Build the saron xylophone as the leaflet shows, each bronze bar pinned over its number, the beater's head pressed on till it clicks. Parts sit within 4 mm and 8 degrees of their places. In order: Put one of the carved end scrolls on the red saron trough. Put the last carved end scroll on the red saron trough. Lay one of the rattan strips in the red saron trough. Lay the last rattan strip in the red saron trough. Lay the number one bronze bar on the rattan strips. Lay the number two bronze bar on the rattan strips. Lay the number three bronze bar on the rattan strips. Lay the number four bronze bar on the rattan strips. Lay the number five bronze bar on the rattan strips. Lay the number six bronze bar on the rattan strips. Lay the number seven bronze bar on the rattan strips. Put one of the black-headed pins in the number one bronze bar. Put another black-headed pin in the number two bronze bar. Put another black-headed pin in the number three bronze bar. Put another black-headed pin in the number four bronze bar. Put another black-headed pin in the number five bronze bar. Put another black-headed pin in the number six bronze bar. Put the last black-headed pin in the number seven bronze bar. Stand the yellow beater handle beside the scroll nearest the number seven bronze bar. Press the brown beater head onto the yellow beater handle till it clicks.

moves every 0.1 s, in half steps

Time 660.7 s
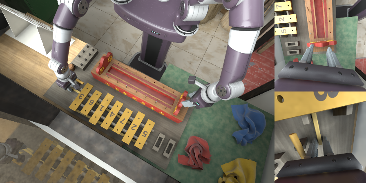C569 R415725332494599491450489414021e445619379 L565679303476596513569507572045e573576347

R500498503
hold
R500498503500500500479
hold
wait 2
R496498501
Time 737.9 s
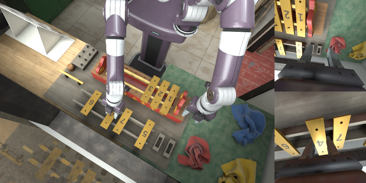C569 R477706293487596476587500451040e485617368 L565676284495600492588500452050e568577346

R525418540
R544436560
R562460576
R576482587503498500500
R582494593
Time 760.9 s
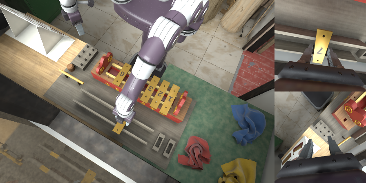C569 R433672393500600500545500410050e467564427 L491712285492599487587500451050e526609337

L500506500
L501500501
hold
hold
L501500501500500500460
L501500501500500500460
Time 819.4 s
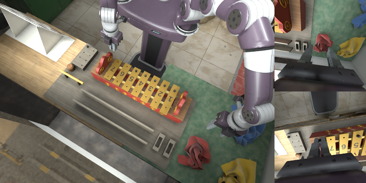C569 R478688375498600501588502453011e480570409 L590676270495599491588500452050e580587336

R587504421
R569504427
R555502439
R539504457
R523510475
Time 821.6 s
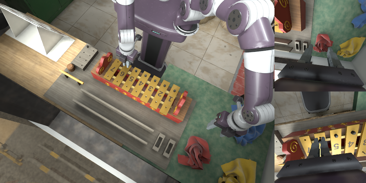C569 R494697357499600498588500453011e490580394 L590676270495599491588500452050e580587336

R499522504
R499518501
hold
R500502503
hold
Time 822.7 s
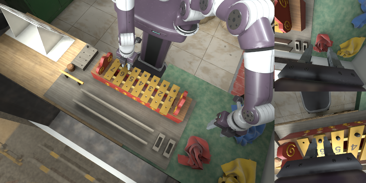C569 R494701357499600498588500453025e491582392 L590676270495599491588500452050e580587336

R500480503
R499460504
R494444508
R483438514
R460452531
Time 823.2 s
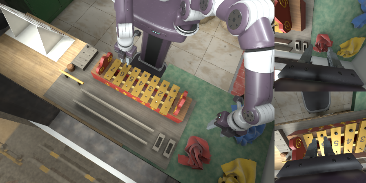C569 R491689359499600498588500453025e489575399 L590676270495599491588501452050e580587336

R434472550503500500500
R411486564
R397492572503500500500
R391500572501500499500
R391508569
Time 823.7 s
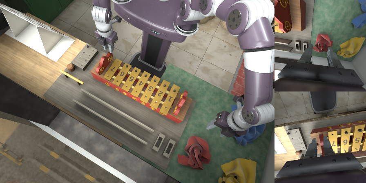C569 R467687376501600498588498453025e477569410 L590676270495599491588500452050e580587336

R393524568
R396542568
R400552566
R403554564
R411550558
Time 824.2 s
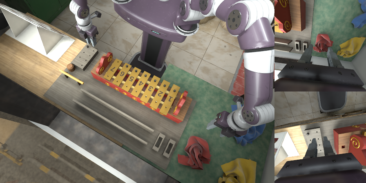C569 R441698392502600499588498453025e459575412 L590676270495599491588500452050e580587336

R421546551
R444546537503500503500
R466546525
R483538514
R493526507
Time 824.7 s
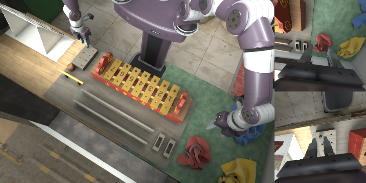C569 R430709399501600500588499453025e445585412 L590676270495599491588500452050e580587336

R499512504
R500504503
hold
hold
hold
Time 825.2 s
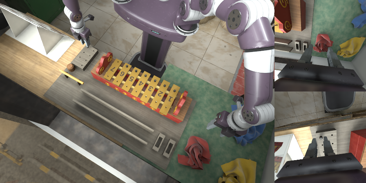C569 R430711399500600500588500453025e445586411 L590676270495599491588500452050e580587336

R501514501
R503528500
R503530500
R504522501
R501512501
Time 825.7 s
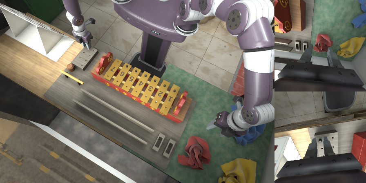C569 R431717399500600500588500453025e442591409 L590676270495599491588500452050e580587336

hold
hold
hold
R500498503500500500476
hold
hold
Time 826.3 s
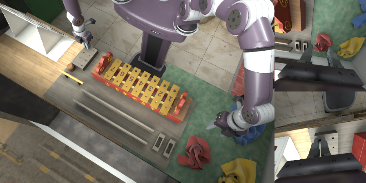C569 R431717399500600500588500453011e442591408 L590676270495599491588500452050e580587336

hold
R501490501
R500474500
R501456501
R501442501
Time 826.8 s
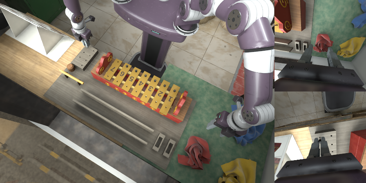C569 R431710399500600500588500453011e445587410 L590676270495599491588500452050e580587336

R504426504
R510410504
R525410498
R551426484
R578454469501498499500
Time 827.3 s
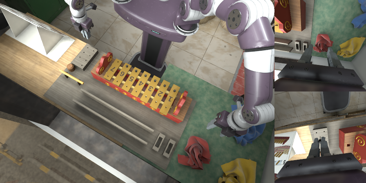C569 R437691398499600500588501453011e459571419 L590676270495599491588500452050e580587336

R598480455
R610496449501498496500
R614502448
R611504451501498496500
R605502453
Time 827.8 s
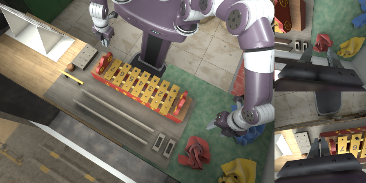C569 R467689383499600503589502455011e475569412 L590676270495599491588500452050e580587336

R590500449500498497500
R566496442500500497500
R543496436497502497500
R525500440494504497500
R513506454
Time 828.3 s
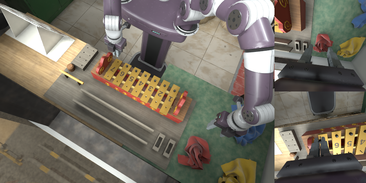C569 R481689367500600502588501453011e482572404 L590676270495599491588500452050e580587336

R505510470494502500500
R502510487
R500506497
hold
hold
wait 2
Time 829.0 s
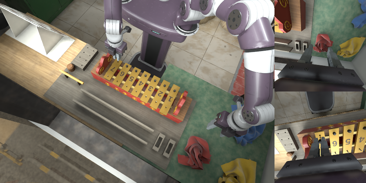C569 R481691364500600500588500453011e483574401 L590676270495599491588500452050e580587336

R500502503501500499500
R500506506503500497500
R499510504
R499512504501500499500
R500518503
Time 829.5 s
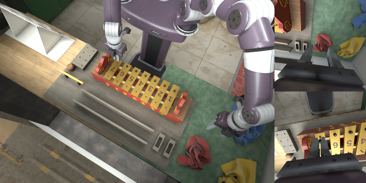C569 R481693365501600502588500453011e482576399 L590676270495599491588500452050e580587336

R500522503
R500524503
R500524503
R499522501
R499520501
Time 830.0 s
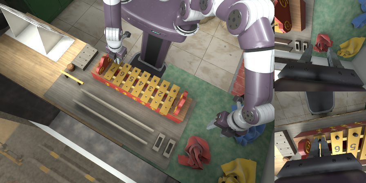C569 R481700364501600502588500453011e482580395 L590676270495599491588500452050e580587336

hold
R499502504
hold
hold
R500498503500500500520
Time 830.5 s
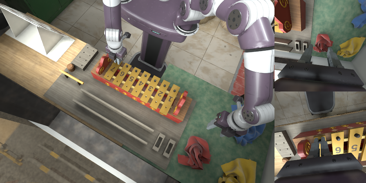C569 R481701365501600502588500453011e482581394 L590676270495599491588500452050e580587336

hold
hold
hold
R499496501
R499478501
R497458503
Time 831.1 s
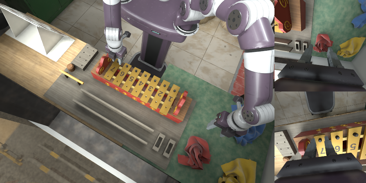C569 R481698364501600502588500453031e482580395 L590676270495599491588500452050e580587336

R491436508499500501500
R483426514497502500500
R464438524497512497500
R444460526496522493500
R429476519496538484500
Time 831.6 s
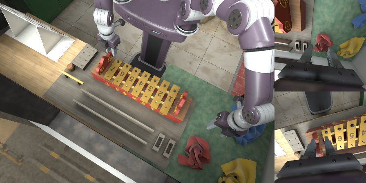C569 R472684369505600498582495443031e479570408 L590676270495599491588501452050e580587336

R421482507495552477500
R417490500495560474500
R415500493495564474500
R414512480495564474500
R411524463495564474500
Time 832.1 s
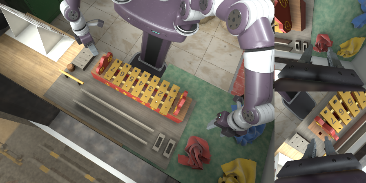C569 R450683366525596485537476410031e462572410 L590676270495599491588500452050e580587336

R412536449493564473500
R413544439493564473500
R412546435492564474500
R412546435492564474500
R419546442492558477500
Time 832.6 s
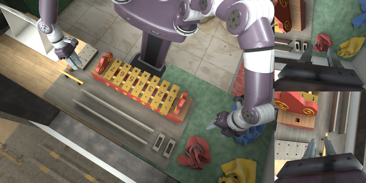C569 R428695350533587463476470408031e442589403 L590676270495599491588500452050e580587336

R430546451493550482500
R450550465496536487500
R472552480496522493500
R487544493
R496530499497504500500
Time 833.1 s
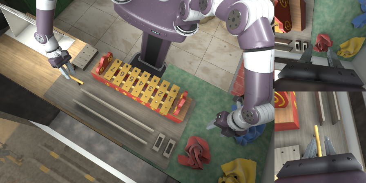C569 R418707343531583454454471416031e433604399 L590676270495599491588500452050e580587336

R499514501
hold
hold
hold
hold
R501512501
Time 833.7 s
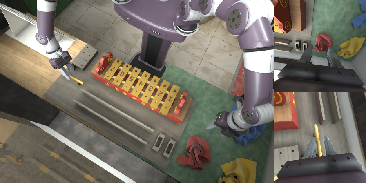C569 R418708343531583453454470416031e432606399 L590676270495599491588500452050e580587336

R501524501
R501532501
R500532503500502500500
R500526503
R500518503
